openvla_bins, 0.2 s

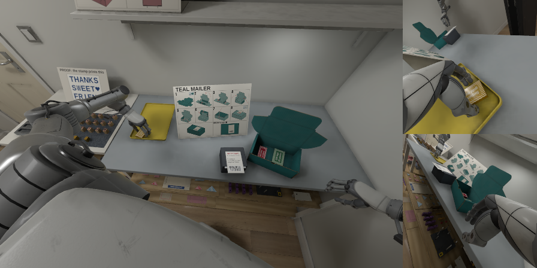R 547 250 606, -14 40 90, -48 -83 29, 28, tips 15 28 134, 26 72 135, 7 72 135, -11 43 71. L -362 -11 895, 2 62 78, -93 -28 24, 60, tips 12 -13 134, 26 -89 135, 7 -89 136, -11 -43 71. Base. Head 28 52. Camera 717, 0 -62 -79

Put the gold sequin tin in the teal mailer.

128 128 128 128 128 128 68 128 128 128 128 128 128 128 128 128 128 128 128 128 128 128 128 128 128 126 129 125 128 128 131 128 128 132 128 128 128 128 128 128 128 128 128
